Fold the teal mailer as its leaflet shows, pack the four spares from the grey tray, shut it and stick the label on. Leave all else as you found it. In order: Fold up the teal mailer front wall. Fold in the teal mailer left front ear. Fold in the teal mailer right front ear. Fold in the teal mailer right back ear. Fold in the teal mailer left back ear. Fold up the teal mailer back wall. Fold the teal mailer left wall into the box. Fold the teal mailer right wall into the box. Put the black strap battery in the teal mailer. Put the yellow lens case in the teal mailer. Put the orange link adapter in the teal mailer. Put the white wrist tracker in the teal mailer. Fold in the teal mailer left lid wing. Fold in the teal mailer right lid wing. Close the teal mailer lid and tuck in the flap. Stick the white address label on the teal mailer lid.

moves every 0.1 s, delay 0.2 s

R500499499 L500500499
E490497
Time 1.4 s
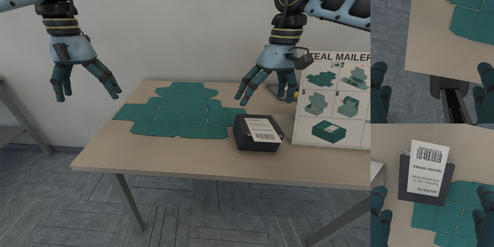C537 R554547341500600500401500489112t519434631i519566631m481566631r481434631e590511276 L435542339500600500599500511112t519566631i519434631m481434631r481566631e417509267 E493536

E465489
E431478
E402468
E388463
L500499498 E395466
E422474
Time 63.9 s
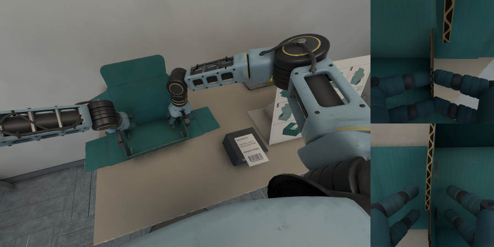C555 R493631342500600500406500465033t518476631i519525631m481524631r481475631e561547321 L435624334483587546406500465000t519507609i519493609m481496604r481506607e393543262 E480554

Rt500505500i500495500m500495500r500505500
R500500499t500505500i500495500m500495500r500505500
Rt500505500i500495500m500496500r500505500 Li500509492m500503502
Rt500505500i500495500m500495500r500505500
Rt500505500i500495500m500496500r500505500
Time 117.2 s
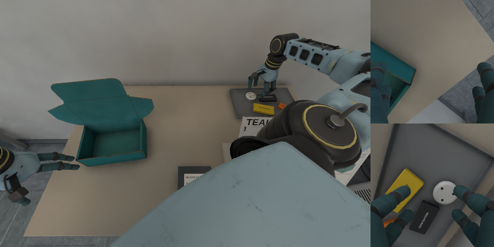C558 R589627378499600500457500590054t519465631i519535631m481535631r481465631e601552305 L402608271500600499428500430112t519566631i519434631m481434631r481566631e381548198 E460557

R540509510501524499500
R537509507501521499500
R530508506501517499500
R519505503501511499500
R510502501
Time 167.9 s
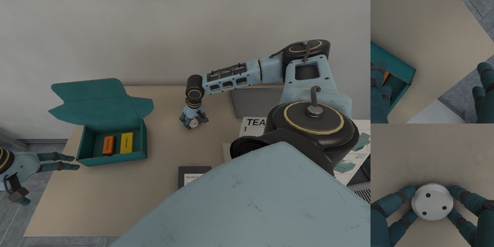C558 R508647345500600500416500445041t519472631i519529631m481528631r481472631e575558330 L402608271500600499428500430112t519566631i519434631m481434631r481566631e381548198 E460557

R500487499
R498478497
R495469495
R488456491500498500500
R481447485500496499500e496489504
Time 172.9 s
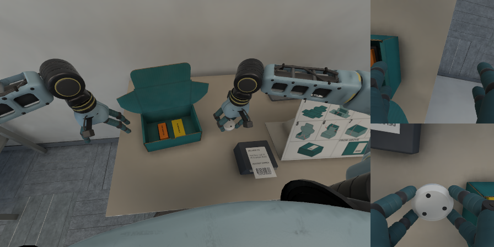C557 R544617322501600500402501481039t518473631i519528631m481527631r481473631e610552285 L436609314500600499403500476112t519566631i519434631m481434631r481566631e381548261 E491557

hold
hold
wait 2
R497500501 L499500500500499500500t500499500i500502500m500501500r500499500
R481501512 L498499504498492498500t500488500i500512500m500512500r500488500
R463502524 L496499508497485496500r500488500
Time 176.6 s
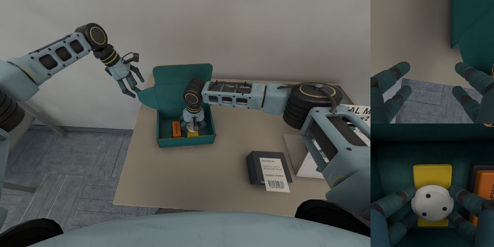C557 R507643337500600500400500491038t518473631i519528631m481527631r481474630e572566302 L449608364537593503509500400057t519537631i519464631m481463631r481536631e404551289 E497557

L507499473
L510500472500500497500
L513501472500500493500
L519502473500500488500t500501500
L524503476501500483500
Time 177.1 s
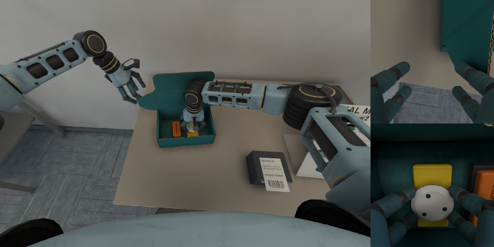C557 R507643337500600500400500491038t518473631i519527631m481527631r481474630e572566302 L452608354539592504509501400057t519536631i519464631m481463631r481536631e397551284 E497557

L530503481502500479500
L534504487502500477500t500497500i500505500m500505500r500495500e494517491
L536504493502501476500
L535504499502500476500t501495500i500510500m500510500r500490500
L531505503502500477500t501495500i500505500m500505500r500495500
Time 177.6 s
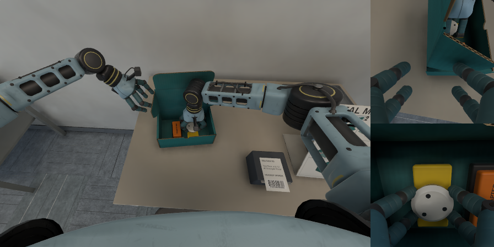C557 R507643337500600500400500491038t518473631i519527631m481526631r481474630e572567302 L463610346561579506509501400051t518533631i519465631m481465631r481535631e391557278 E497557

L526504507502500478500t500490500i500510500m500510500r500491500
L520503509502500481500t500488500i500511500m500512500r500489500
L515503510502500485500t500498499i500506498m500506498r500494498
L510502508501499491500t500501499i500504498m500504498r500496498
L507501506501499495500t500495499i500510498m500509498r500491498
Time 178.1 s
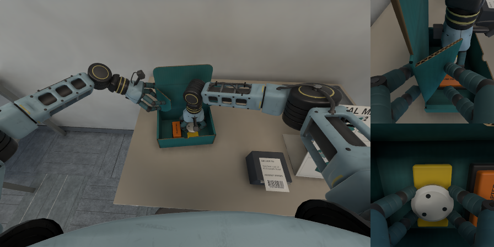C557 R507644337500600500400500491038t518473631i519527631m481527631r481474630e572567302 L474611348582556507508500400026t518521631i519478631m481478631r481522631e393567278 E497557

hold
L503500501i500507499
Lt500494499i500506498m500505499r500495499
Lt500493498i500507497m500506498r500494498
Lt500492498i500509497m500507498r500494498
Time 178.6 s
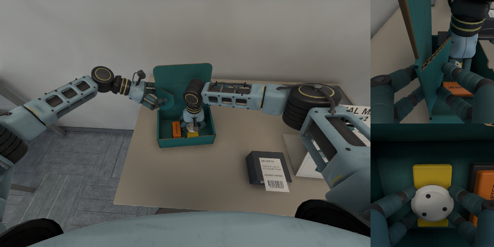C557 R507644337500600500400500491038t518473631i519527631m481527631r481474630e572567302 L477611351586551508509501400017t518519630i519485630m481486629r481513629e395570279 E497557

Lt500493498i500509497m500508497r500493498
Lt500493498i500509497m500509497r500492497
Lt500493498i500509497m500510497r500490497
Lt500493498i500509497m500510496r500489496
Lt500493497i500510496m500511495r500488495
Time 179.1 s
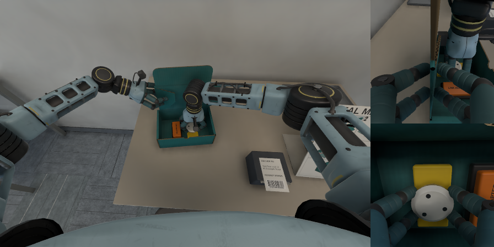C557 R507644337500600500400500491038t518473631i519527631m481527631r481474630e572567302 L477611351586551508509501400004t518512629i519491628m481491628r481508628e395570279 E497557

Lt500492497i500512495m500513494r500487494
Lt500492496i500513494m500514493r500486493
R500502499t500504499i500493498m500494499r500506499 Lt500496498i500507497m500507497r500493497
R500500499t500499500i500499500m500499500r500499500 L500499497t500501500i500499500m500499500r500501500
R500499499t500498500i500502500m500502500r500498500 L498499494499500502500t500502500i500497500m500498500r500502500
Rt500496500i500504500m500504500r500496500 L494498491499500506500t500504500i500496500m500496500r500504500
R501499499t500492500i500509500m500509500r500492500 L489497488499500511500t500501500i500499500m500499500r500501500
Rt500492500i500509500m500510500r500491500 L484496487499500516500t500502500i500499500m500499500r500503500
R501487499t500495500i500505500m500510500r500494500 L480495489498500519500t500513501i500486501m500487501r500515502
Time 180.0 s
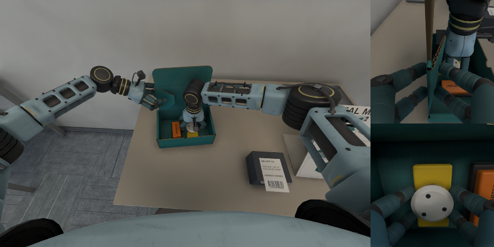C557 R507644337500600500400500491045t519469631i519530631m481529631r481470630e572567302 L475611349584554507509500400013t518516629i519487629m481486629r481511629e394569278 E497557

R500467499 L476495492498500521500t500525501i500474501m500474501r500524503e493474501
R503448499500501500500m500501500e510475503 L470496491498500519500t500506501i500492501m500494501r500505501e491476497
R508439498500503501500m500498500e515472502 L462497487499499515500i500503500m500503500r500498500
R518445495500508502500e525474497 L465499473500499512500t500489500i500510500m500509500r500494500
R532461491500514503500m500498500 L478500456501499513500t500492500
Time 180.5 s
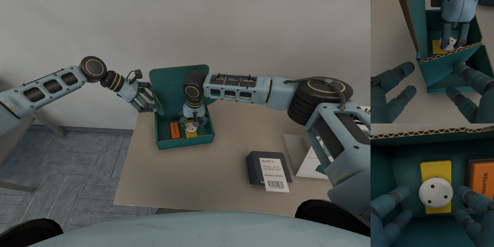C557 R507633337500600500400500492057t519463631i519537631m481539631r481463630e574563302 L465610345567574506509501400045t518531631i519471631m481472631r481525631e390560276 E497557

R543477489501520503500 L497501443501500515500
R551487488501523504500 L513502438501500518500
R553490488500524504500 L529503444501499519500
R553491489500524504500 L544505456501499519500
R550491491499523504500 L556506468501499519500e531493544
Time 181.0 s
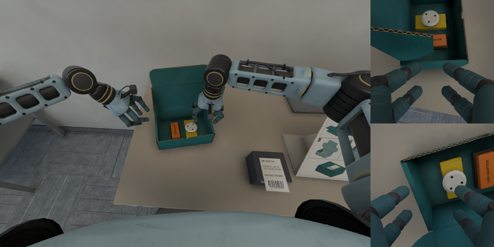C557 R522619334496600502401495515057t519463631i519537631m481537631r481463630e589556298 L460611327550586509510504401026t518521631i519479631m481479631r481521631e381555266 E497557

R547492494499523504500 L562507477502499519500e547491557
R541492500497523505500 L565508485502499519500
R533492507495523505500 L566510493502498520500
R526492514492522506500 L567512499502498520500
R521492520491521506500 L567513503502498520500
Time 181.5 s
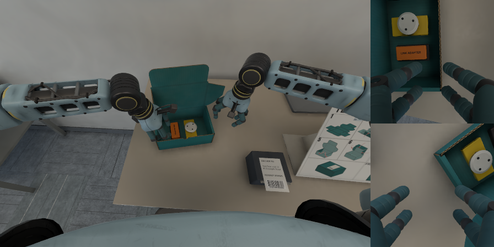C557 R541616331490599503412490547057t519463631i519537631m481537631r481463630e607554285 L482614315524596511510509401026t518521631i519479631m481479631r481521631e393551282 E497557

R518492522491521506500 L559522503502499517500
R517492522491521506500e496497504 L546536502502500511500e571513516
R516491521491521506500 L530544500
R515491522491521506500 L515543499501500501500
R515492522491520506500 L504532499t500495500i500505500m500505500r500495500
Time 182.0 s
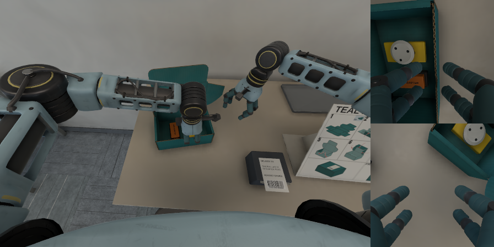C557 R549613339481598495432490572057t519463631i519537631m481537631r481463630e608554283 L505624316499599514509514401026t518521631i519479631m481479631r481521631e428552298 E497557

R516492522491521506500
R515493524491521506500 L499507499t500495500m500505500r500495500
R514493526492521506500 Lt500495500i500505500m500505500r500495500
R507494534494522505500 Lt500495500m500505500r500495500
R498496545496522503500 L499500499t500495500i500505500m500505500r500495500
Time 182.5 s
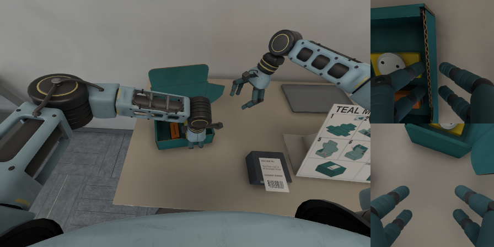C557 R556609349469594489457497590057t519463631i519537631m481537631r481463630e606553285 L508634316499599514509514401016t518516631i519484631m481484631r481516631e435558299 E497557

R486498552498522501500 Lt500495500i500505500m500505500r500495500
R474499552500520500500 Lt500495500i500505500m500505500r500495500
R464499539501515499500e454498526 Lt500495500i500505500m500505500r500495500
R459499520502509499500e468496518 Lt500496500i500505500m500505500r500499500
R464498506 Lt500498499i500502499m500501500r500497499
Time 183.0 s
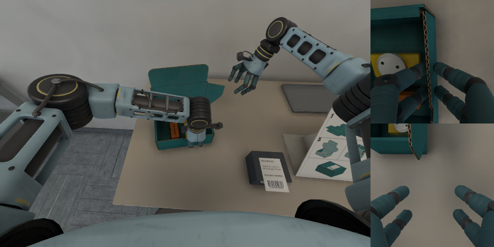C557 R552608368462592493486501599057t519463631i519537631m481537631r481463630e593554296 L508634316499599514509514401002t518508631i519490631m481491631r481510631e435558298 E497557

R477498499 Lt500493497i500511495m500509496r500488495
Lt500488493i500519489m500517490r500480489
Lt500485491i500524486m500522486r500476486
hold
Lt500486493m500521488
